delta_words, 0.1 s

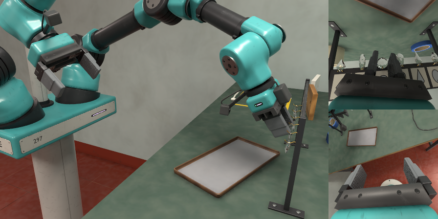R -193 143 596, 66 69 -28, -54 19 -82, 94. L 275 254 587, 53 83 -16, 53 -18 83, 27. Camera 377, 0 34 94, 100 0 0

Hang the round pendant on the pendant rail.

L right 0 tipnear 1 open 11
